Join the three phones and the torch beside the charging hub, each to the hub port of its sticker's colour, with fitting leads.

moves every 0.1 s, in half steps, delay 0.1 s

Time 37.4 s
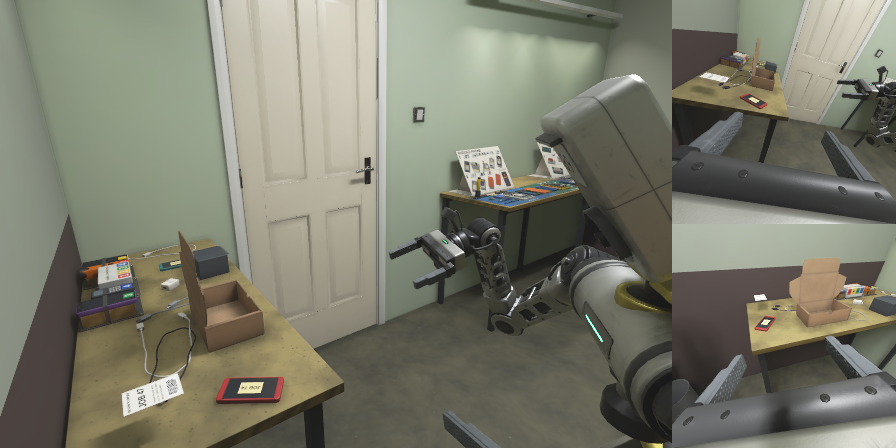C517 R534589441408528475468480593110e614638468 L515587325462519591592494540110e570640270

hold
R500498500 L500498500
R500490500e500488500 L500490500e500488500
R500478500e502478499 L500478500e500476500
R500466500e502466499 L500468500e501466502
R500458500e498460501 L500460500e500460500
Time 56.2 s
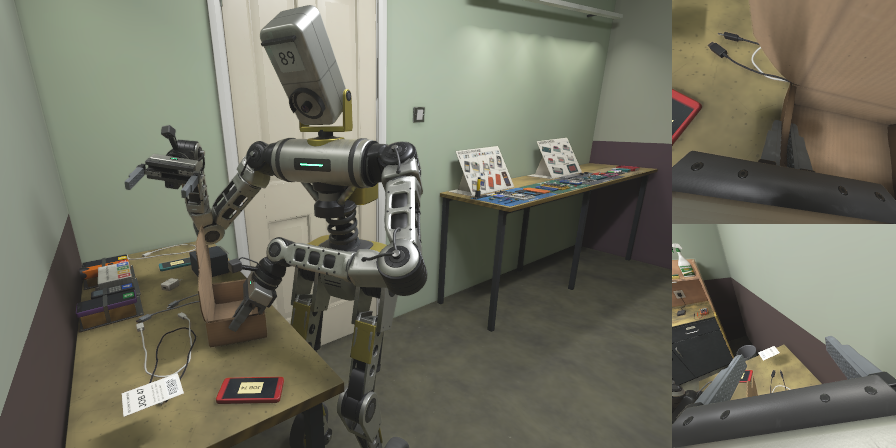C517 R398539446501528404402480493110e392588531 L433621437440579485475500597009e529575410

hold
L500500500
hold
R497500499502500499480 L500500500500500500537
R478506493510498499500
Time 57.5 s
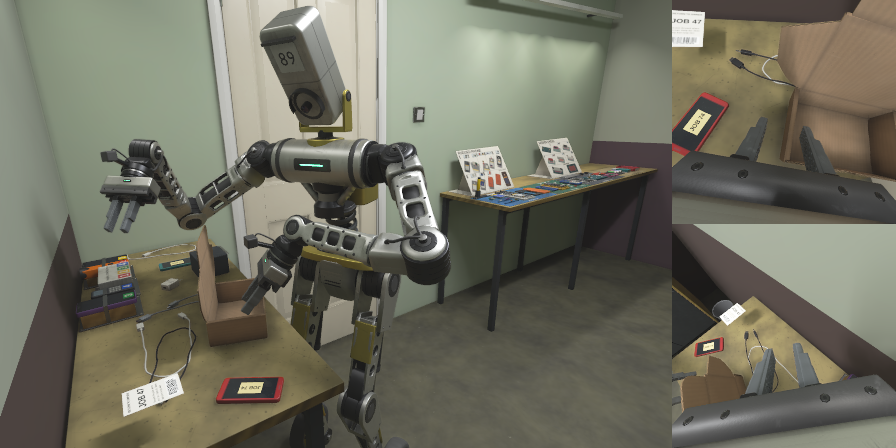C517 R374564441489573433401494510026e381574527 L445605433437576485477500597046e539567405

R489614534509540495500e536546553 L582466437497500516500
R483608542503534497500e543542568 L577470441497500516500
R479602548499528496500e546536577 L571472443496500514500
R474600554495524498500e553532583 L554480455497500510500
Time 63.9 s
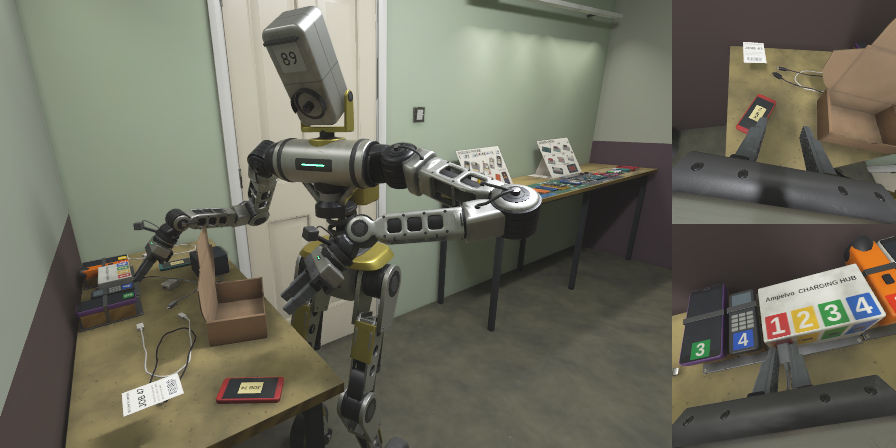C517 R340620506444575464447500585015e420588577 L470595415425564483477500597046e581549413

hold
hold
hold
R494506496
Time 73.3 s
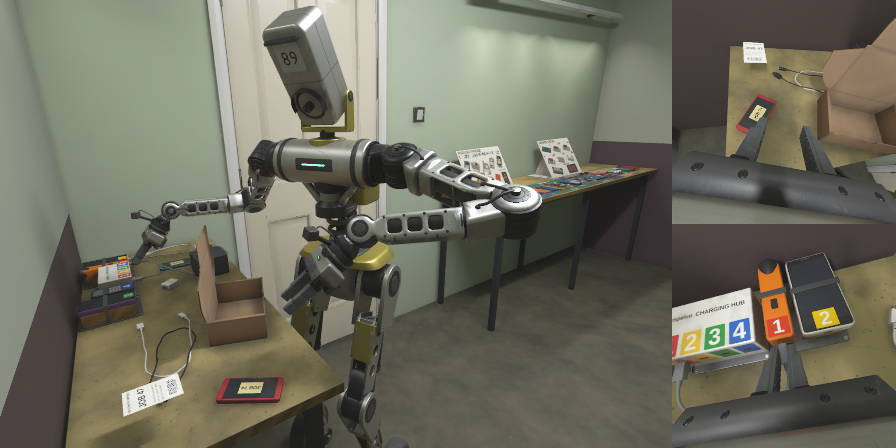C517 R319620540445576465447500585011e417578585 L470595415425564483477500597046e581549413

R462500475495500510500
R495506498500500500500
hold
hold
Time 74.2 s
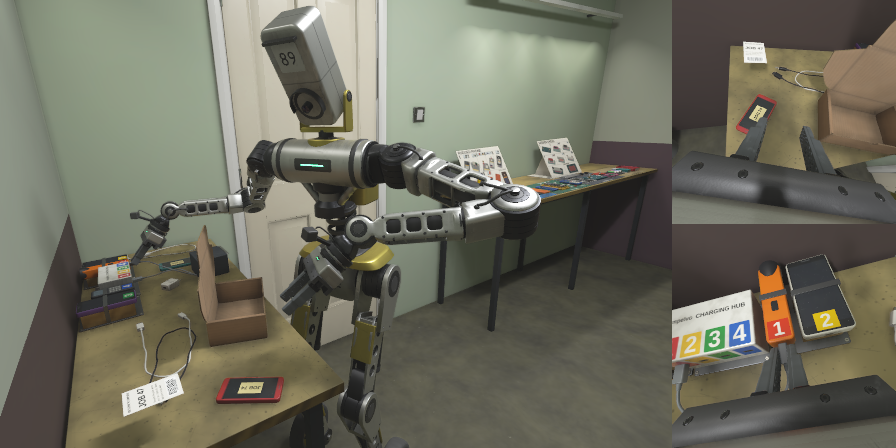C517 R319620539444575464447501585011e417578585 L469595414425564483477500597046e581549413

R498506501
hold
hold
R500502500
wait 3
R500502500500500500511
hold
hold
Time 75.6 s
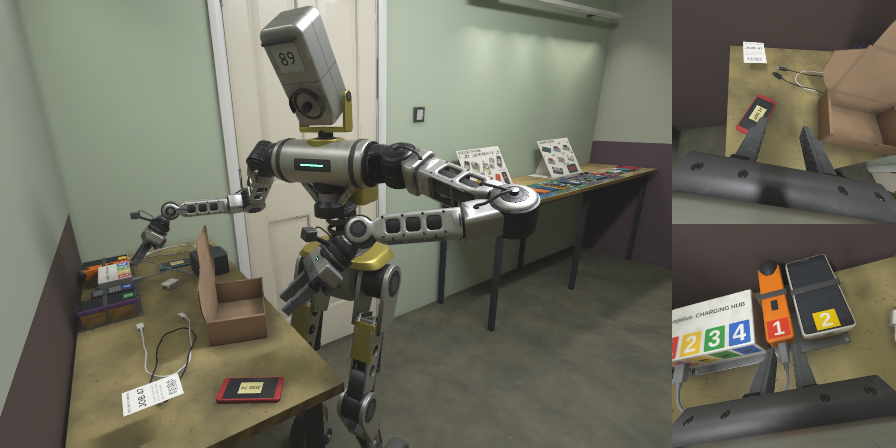C517 R319620540444575464447501585022e417578585 L469595414425564483477500597046e581549413

R496464561498518505500
R477478591495530510500
R460494610494536513500
R451502615495540517500
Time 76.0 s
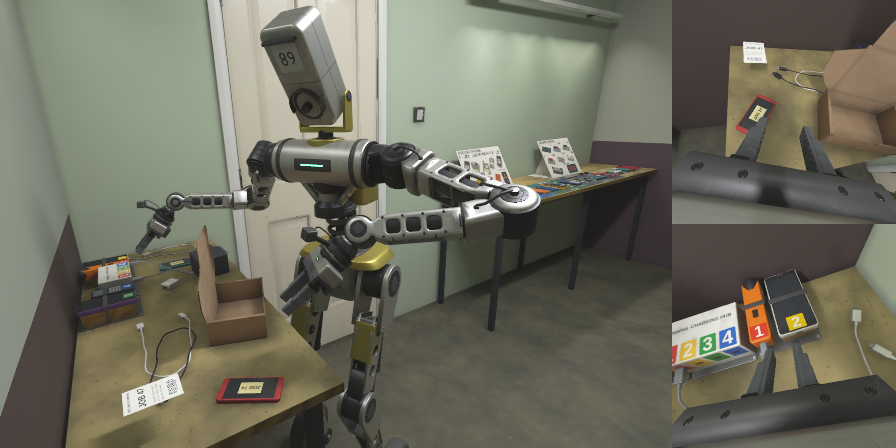C517 R318612552437572471458500591025e422577588 L469595414425564483477500597046e581549413

R450504611496540518500
R459508595496538514503
R473520562499530509500
R485526531501518504500
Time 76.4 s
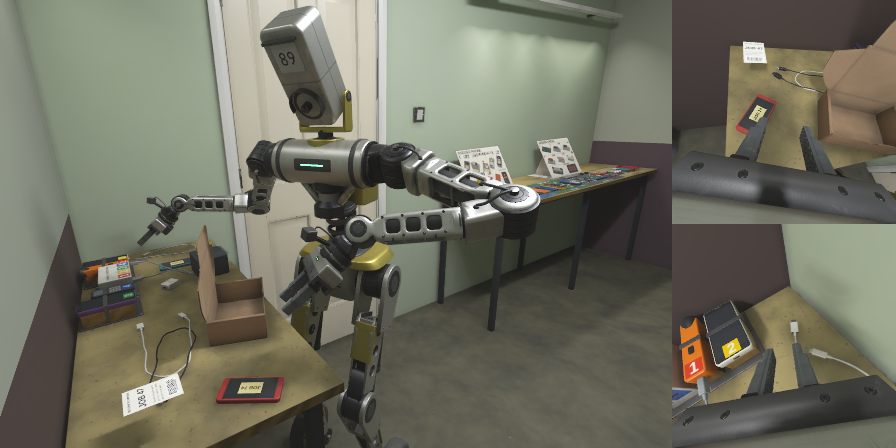C517 R308613576424564489486501599028e422581585 L469595414425564483477500597046e581549413

R493516511501508502500
hold
hold
hold
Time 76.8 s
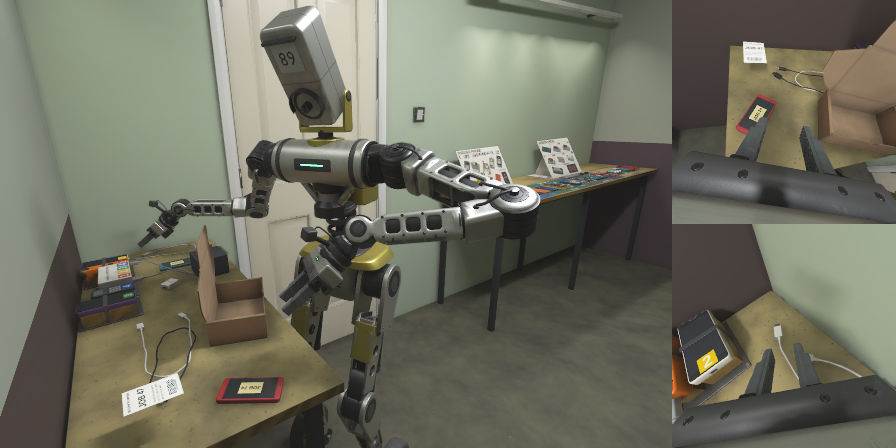C517 R306617580422562495494500600028e421583583 L469595414425564483477500597046e581549413

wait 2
R484512497
R468522492502500499500
R456530490
R452532489500502500500
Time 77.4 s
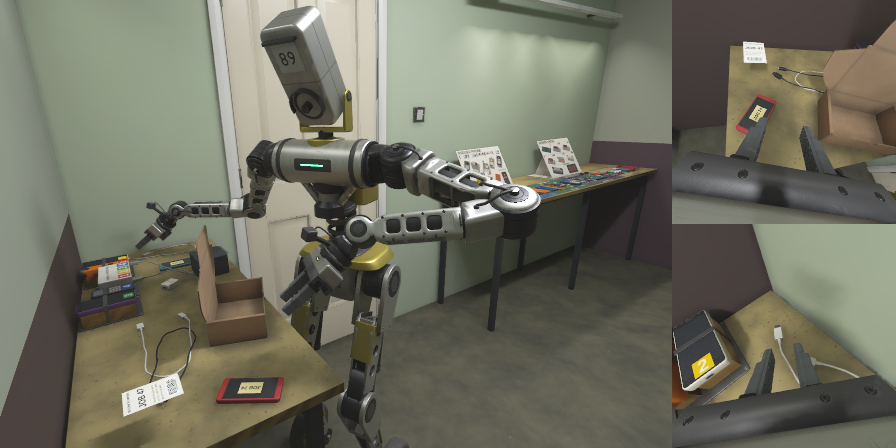C517 R303619579422562496494500600028e418583581 L469595414425564483477500597046e581549413

R458528489
R468524492
R473522495
R473518495
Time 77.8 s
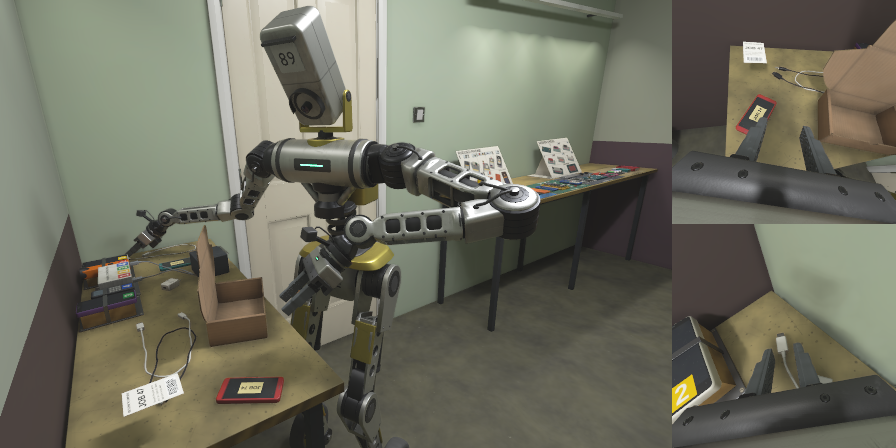C517 R293626577422562496495500600028e408582576 L469595414425564483477500597046e581549413

R475518494
R479516495
hold
R498502501
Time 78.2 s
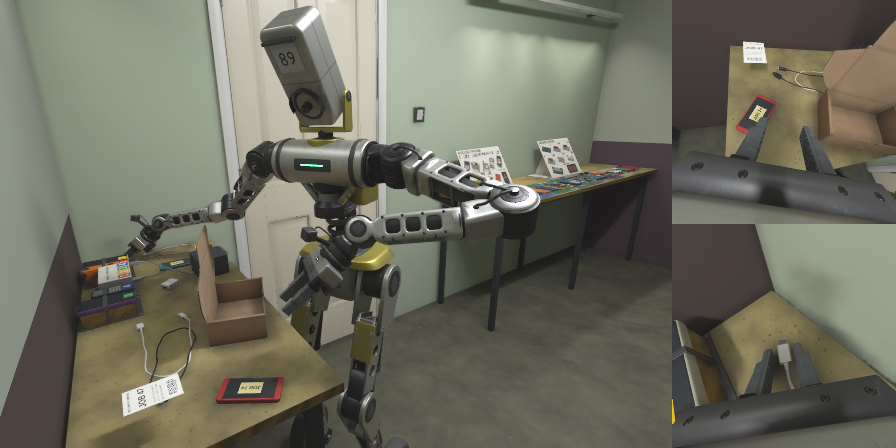C517 R288630576422562496495500600028e401580571 L469595414425564483477500597046e581549413

hold
R500500500500500500472
hold
hold
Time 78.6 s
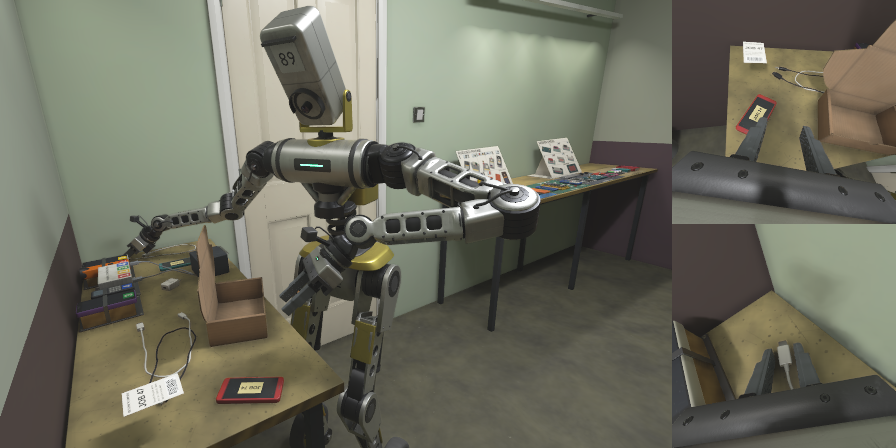C517 R288630576422562496495500600016e401580571 L469595414425564483477500597046e581549413

hold
R500502500
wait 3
R511482507
R524462513
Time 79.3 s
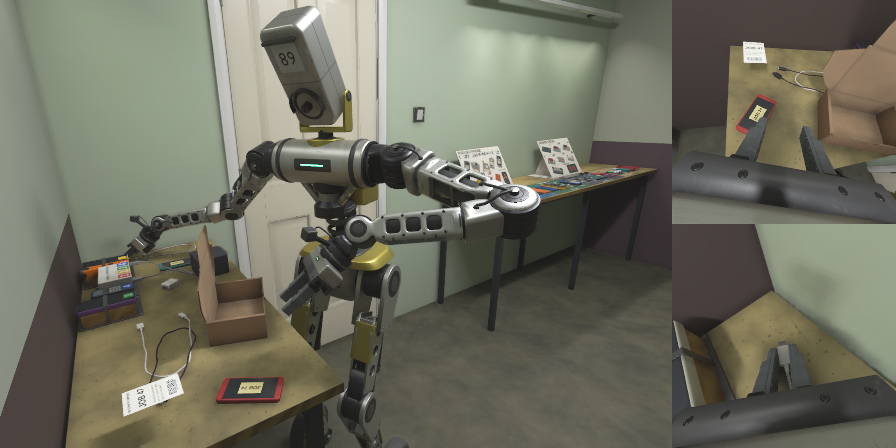C517 R288630576422562496495500600015e401580571 L469595414425564483477500597046e581549413

R535444515500498500500
R544438510500494500500 L500500500
R556440484500486500500
R567448455500478500500
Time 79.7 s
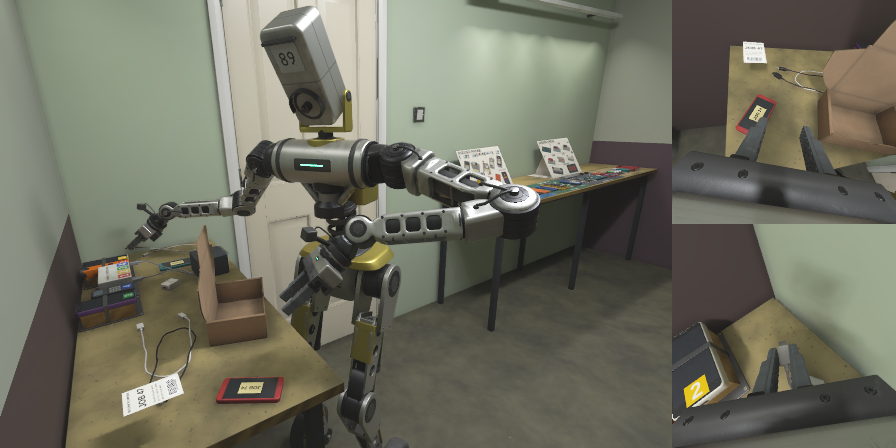C517 R297617578422562494492500600015e410580580 L469595414425564483477500597046e581549413

R572462432500472500500
R574476415500468500500
R572492404500468500500
R568504399497472499500
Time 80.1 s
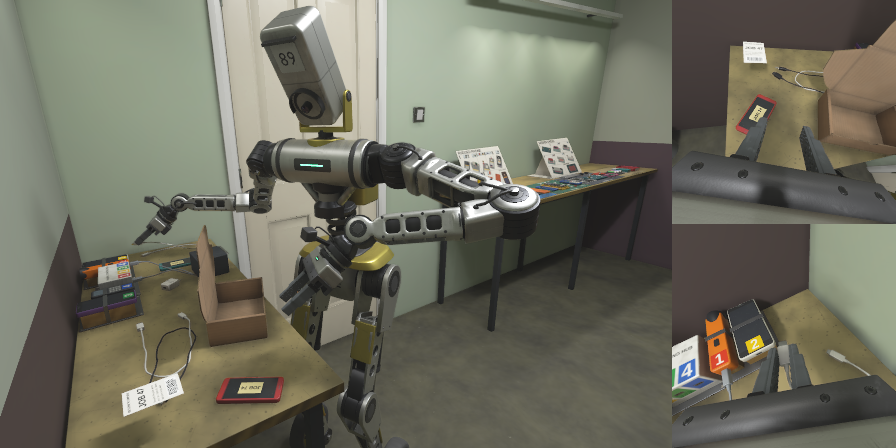C517 R313610563425562478471499596015e424579587 L469595414425564483477500597046e581549413

R564510399497478499500
R564510399500480500500
R564508399500482500500
R563508401498486501500
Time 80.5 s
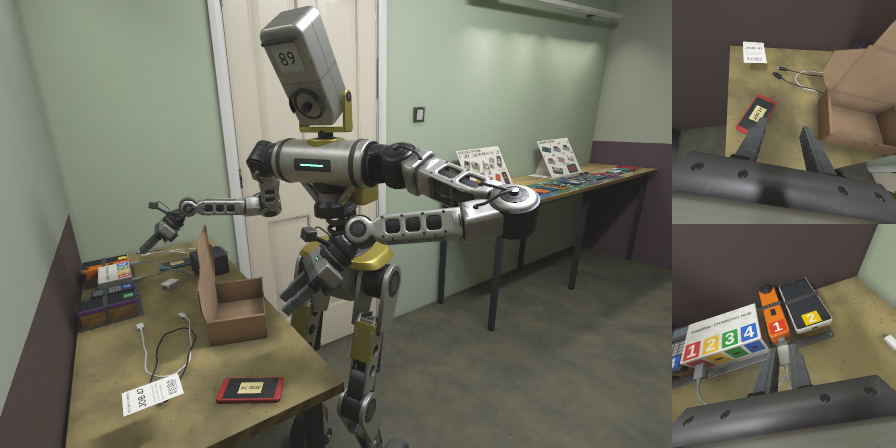C517 R327611541429562466456499590015e432583586 L469595414425564483477500597046e581549413

R560508405498488501500
R552510414499488498500
R530518434499490498500
R507528453
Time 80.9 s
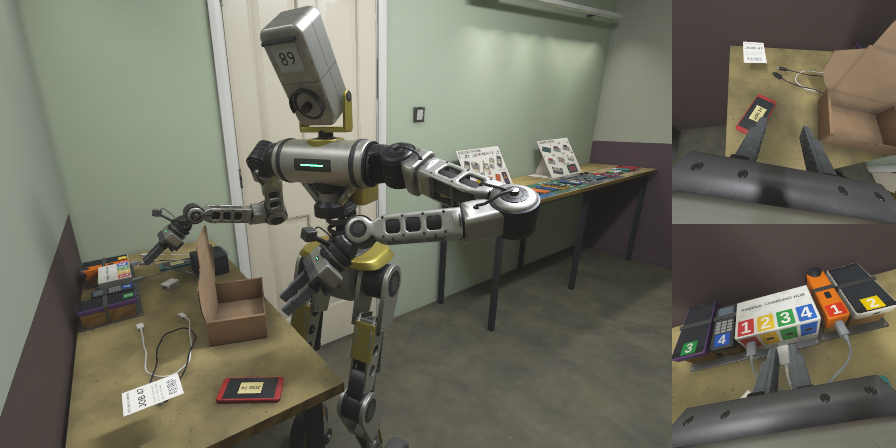C517 R340613521433562460448500586015e438589581 L469595414425564483477500597046e581549413

R493534473500498500500
R486528486
R489516493
hold
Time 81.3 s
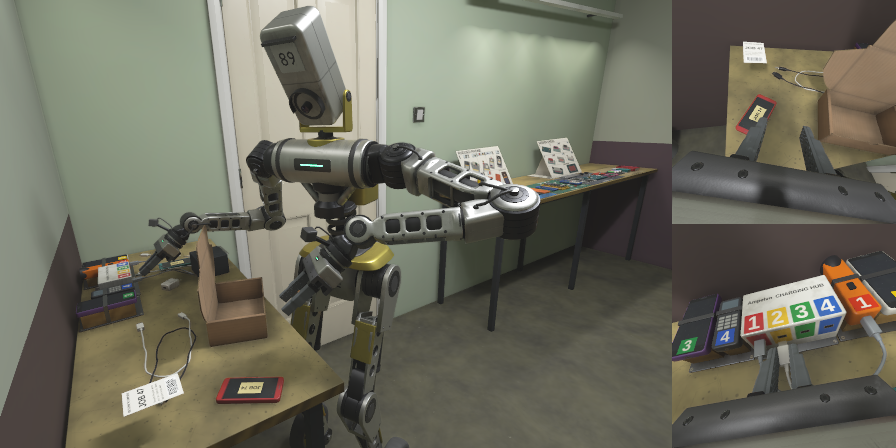C517 R338620515434562458447500585015e436593576 L469595414425564483477500597046e581549413

hold
hold
R498500501
R493500498
R490498495
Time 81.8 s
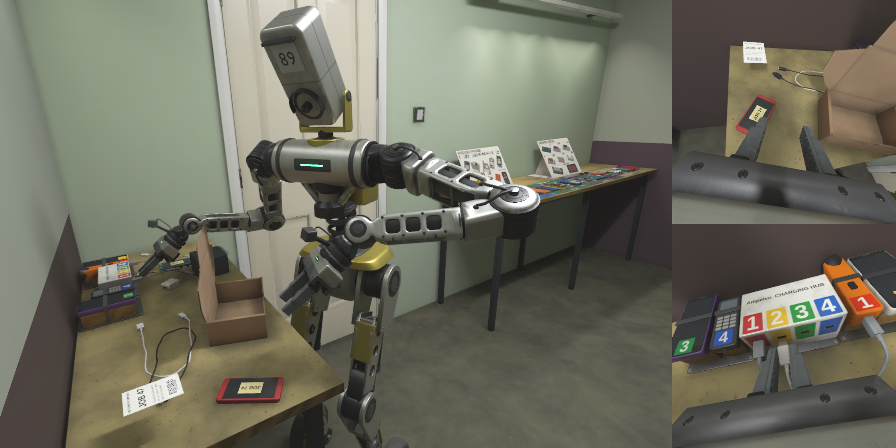C517 R337620515434562459447500585015e435593576 L469595414425564483477500597046e581549413

R492498494
R492500496
R492500496
R492500494
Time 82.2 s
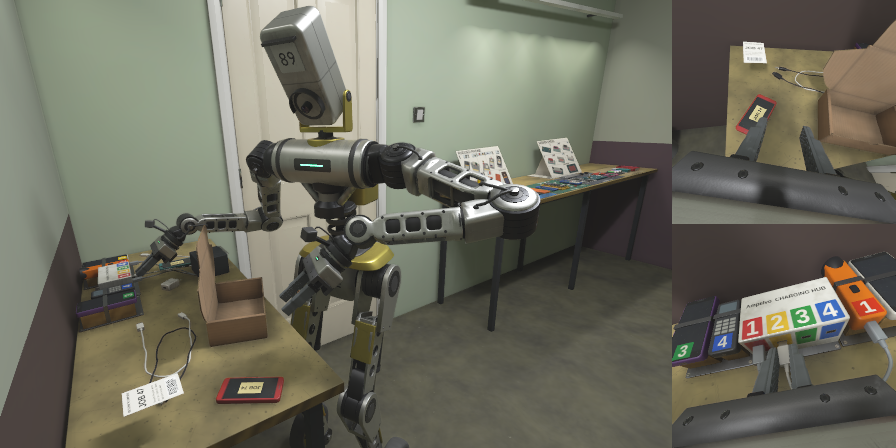C517 R336620514434562459447500585015e433593575 L469595414425564483477500597046e581549413

R489500493
R485500493
R481500490497500503500
R479500488
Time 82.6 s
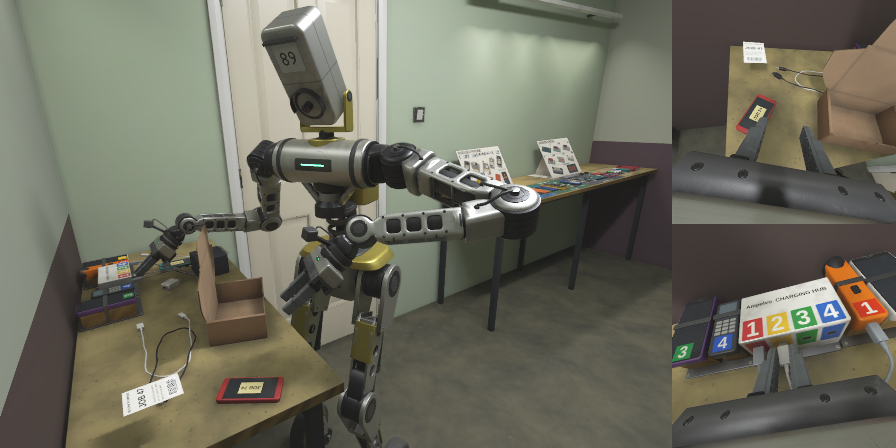C517 R336620514434563459447500585015e432593575 L470595414425564483477500597046e581549413

R476500487498500505500
R471500485
R469500483496500508500
R465500480
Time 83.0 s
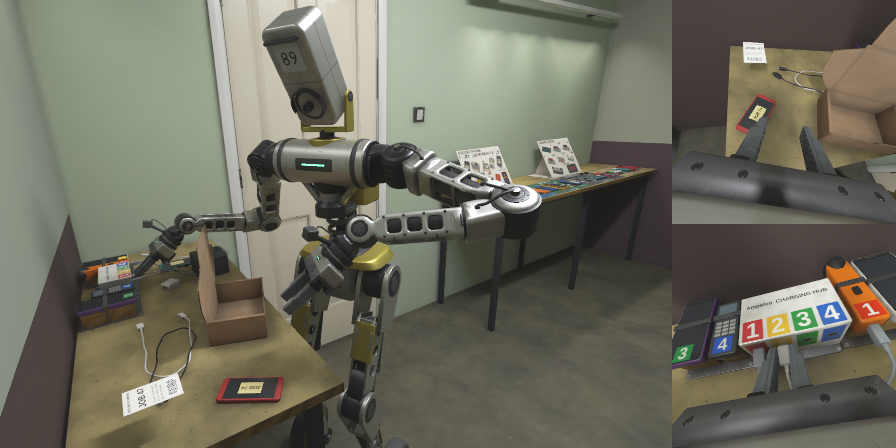C517 R335620514435563458446500584015e431593574 L470595415425564483477500597046e581549413

R465500479
R496504499500500500500
hold
hold
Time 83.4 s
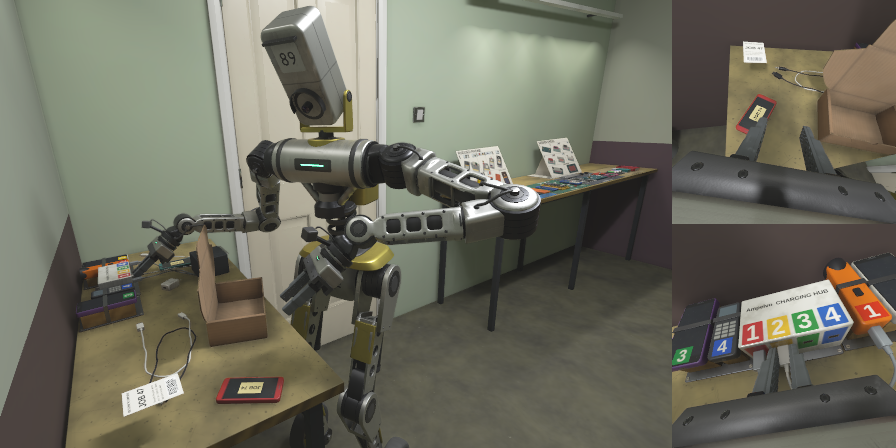C517 R334620513434563458447500585015e431594574 L469595414425564483477500597046e581549413

R494504496
R495504498
hold
hold
R497504499
hold
R500504500
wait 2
R500504500501500497511
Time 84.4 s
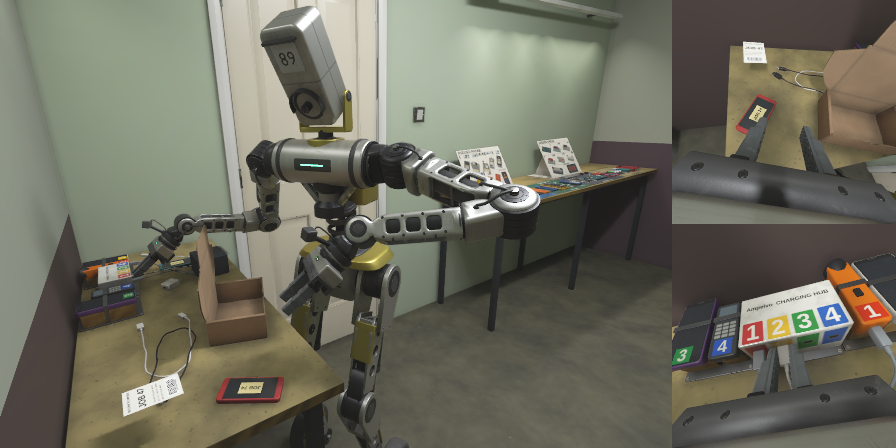C517 R334620513434562458446500584015e432593574 L469595414425564483477500597046e581549413

hold
R500504500500500500500
hold
R503494501
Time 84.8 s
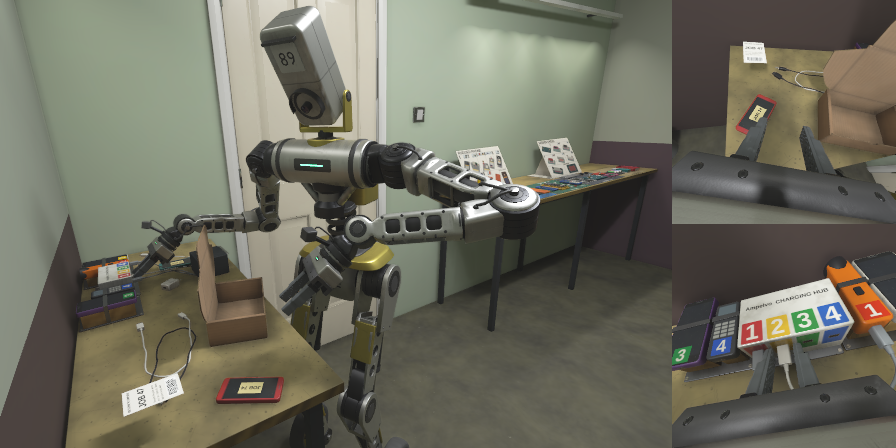C517 R334620513434563458446501584026e431594574 L469595414425564483477500597046e581549413

R508476506
R513460519502502499500
R508452548500508500500
R499460577500516500497
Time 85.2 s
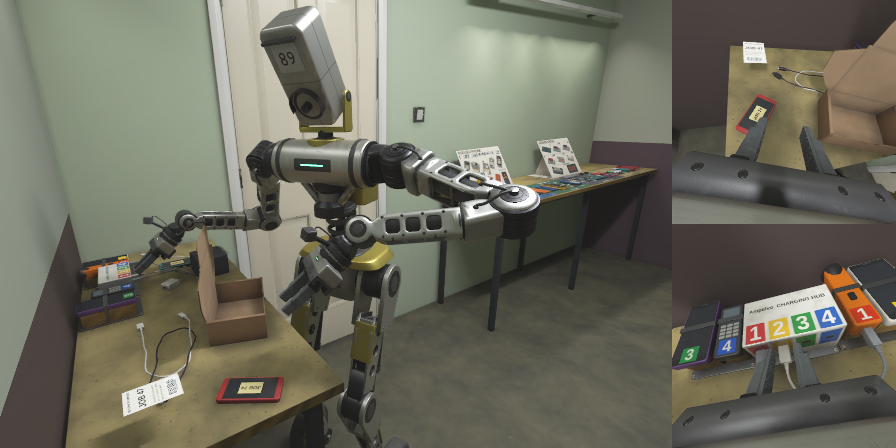C517 R336616515434563459447500585026e432592576 L469595414425564483477500597046e581549413

R483482597500522500500
R470502608500526500500
R466508614501528502500
R469508615501528502500
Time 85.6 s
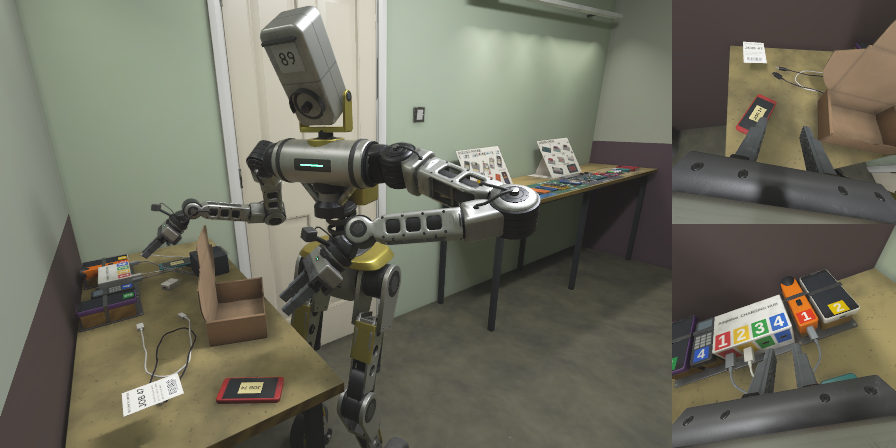C517 R333611535429563469461500592023e437589581 L469595414425564483477500597046e581549413

R470506613500530500500
R468504613500530500500
R468502613501528502500e491490510
R472502612501528502500
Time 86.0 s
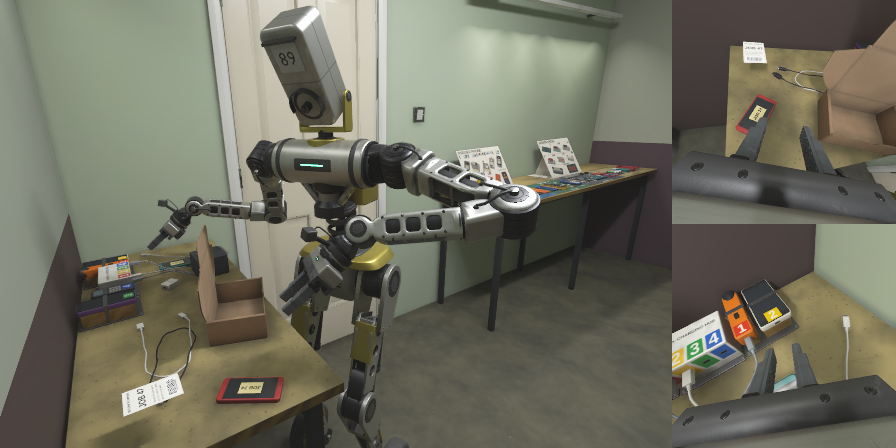C517 R325612561423562486482500598023e438588582 L469595414425564483477500597046e581549413

R474504607500528500500
R477510591500526500500
R487520558500522500500
R495524527502518499500
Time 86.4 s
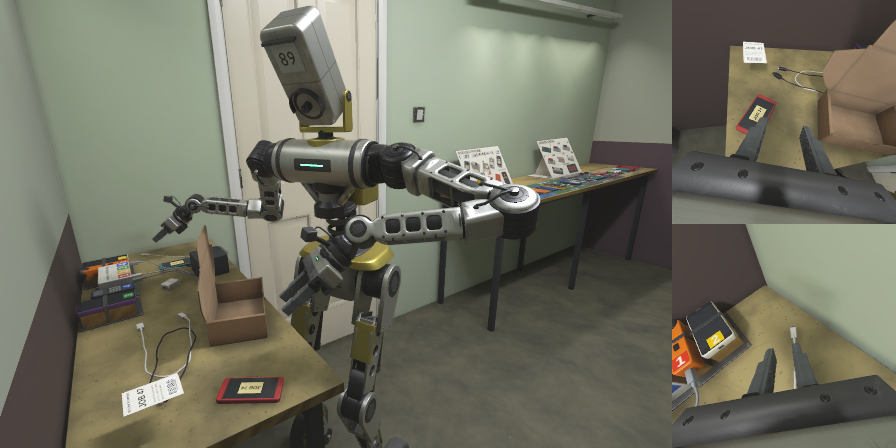C517 R320614584422562501502501600023e434586583 L469595414425564483477500597046e581549413

R499516509
R501506502
hold
hold
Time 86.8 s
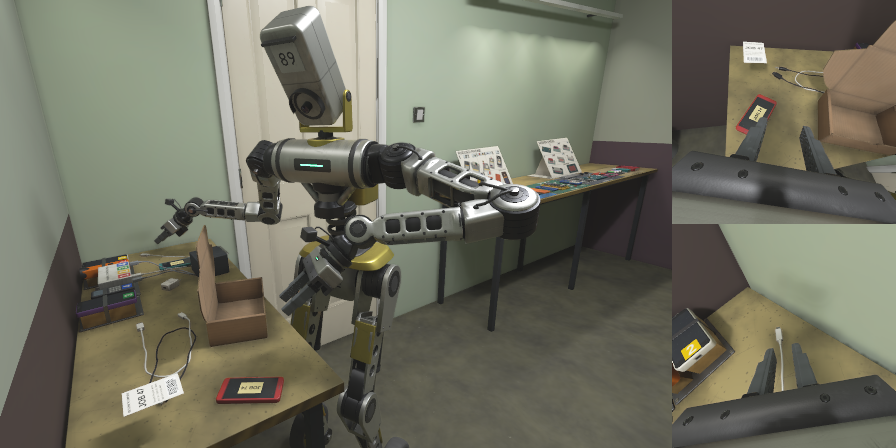C517 R319617588422562508510500599023e433589581 L469595414425564483477500597046e581549413

R480514498
R461528499
R450536496
R452538496
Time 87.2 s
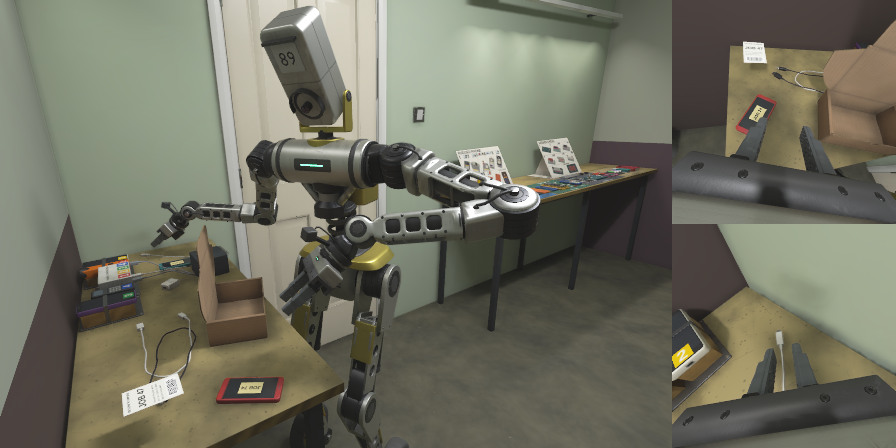C517 R313621587422562508510500600023e429589579 L469595414425564483477500597046e581549413

R459532498
R467526497
R471522497
R476518498
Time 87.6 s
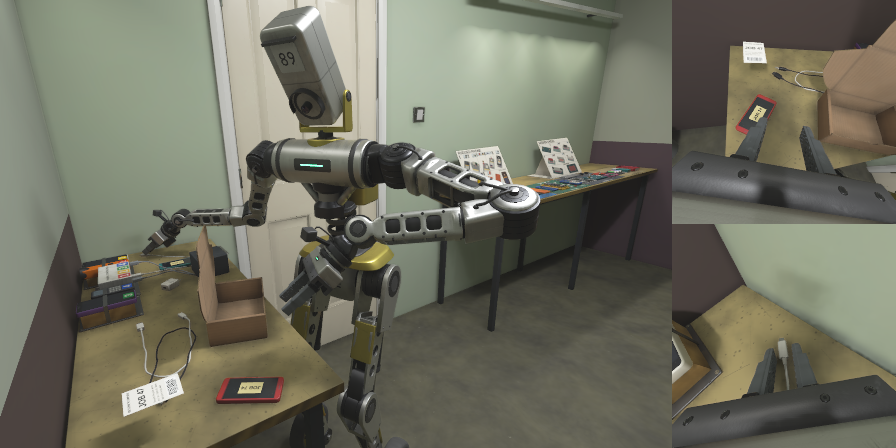C517 R304628587422562508510500600023e420588576 L469595414425564483477500597046e581549413

R487512498
hold
hold
R501500502500502500477
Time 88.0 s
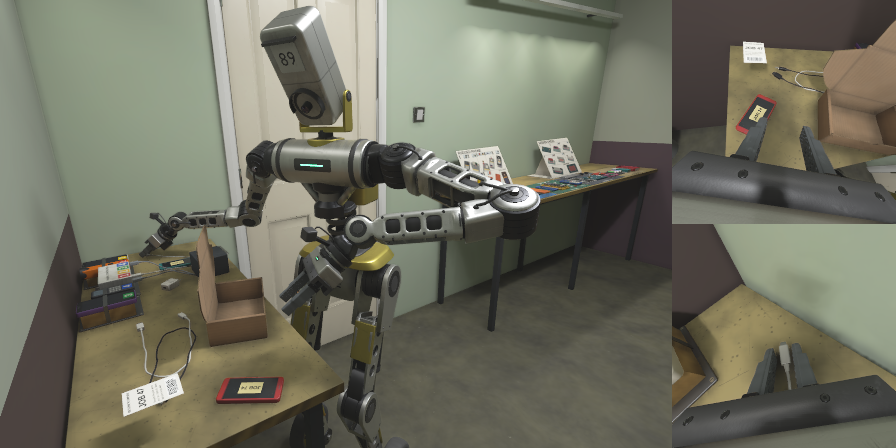C517 R302630586422562508510500600023e416588575 L469595414425564483477500597046e581549413

hold
R500500500
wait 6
R501500502
hold
hold
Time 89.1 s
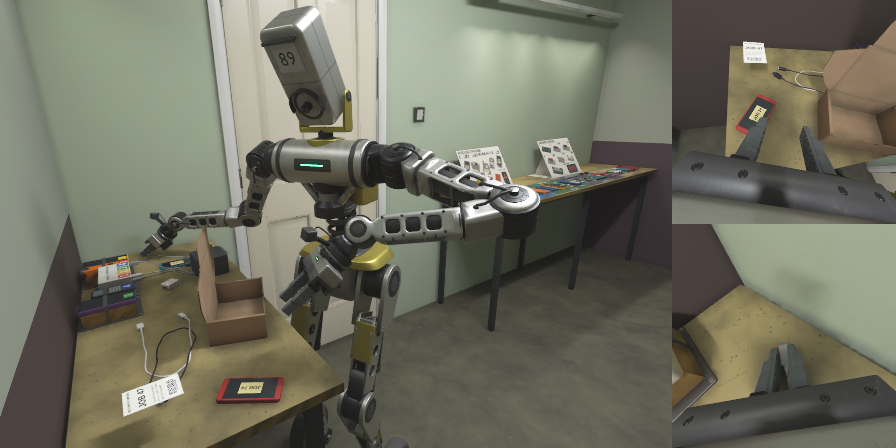C517 R302630587422562509511500599012e416588574 L469595414425564483477500597046e581549413

hold
R510482505
R519462510500498500500
R524444508498494501500
R525436498498488501500
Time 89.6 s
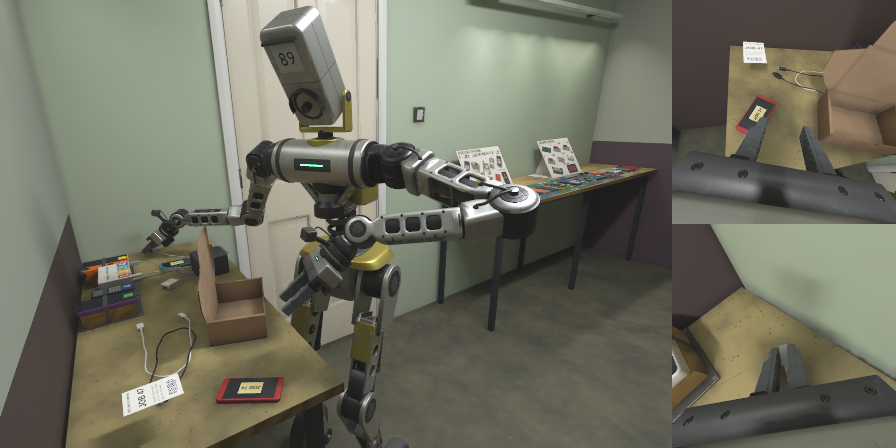C517 R304626588422562508510500599012e419588577 L469595414425564483477500597046e581549413

R513450466500472500500
R504470433500458500500
R509476412501450502500
R524474405501448502500
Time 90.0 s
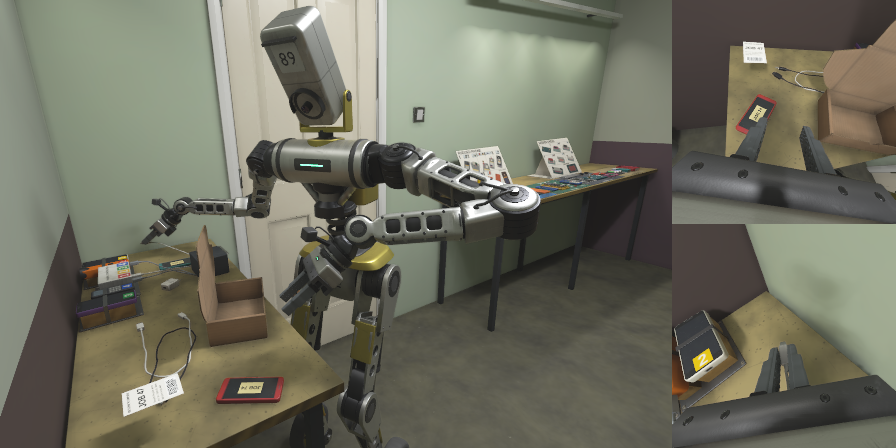C517 R308615581422562492491500600012e423582584 L469595414425564483477500597046e581549413

R536484411500450500500
R540502422499454498500
R524520443497466499500
R503530461498480501500
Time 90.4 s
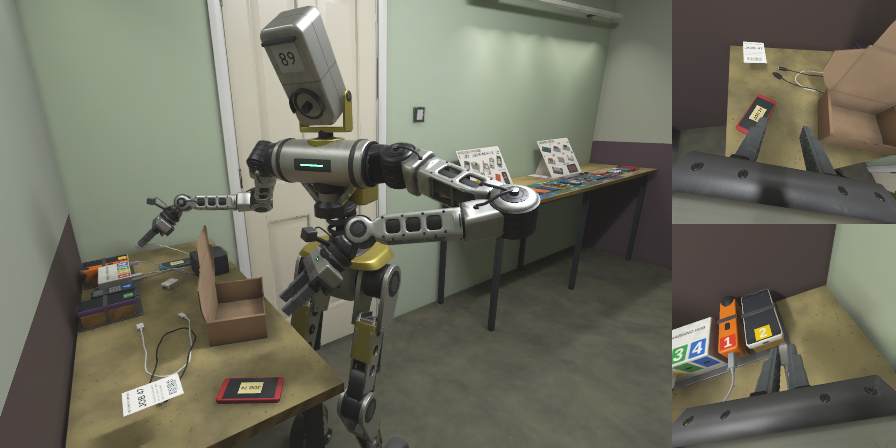C517 R315612561430562465455500589012e425579588 L469595414425564483477500597046e581549413

R491532474
R486526486500498500500
R490516495
hold
